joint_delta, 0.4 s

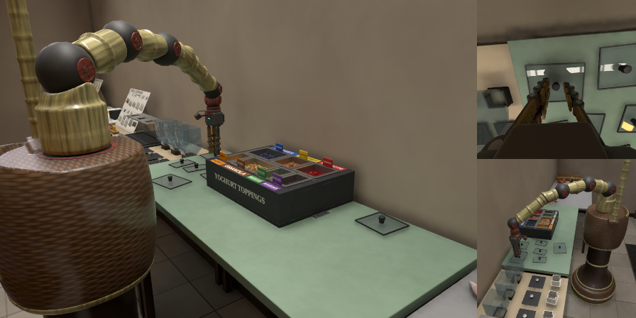R joints -35 73 12 36 0 60 38, 701 477 41, -1 -1 -100, -4 -100 1, 32. Torso joints 324. Base. Camera -120 -944 491, 53 80 -29, 83 -56 -3

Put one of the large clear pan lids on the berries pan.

R500509500495500494500500 B500500500
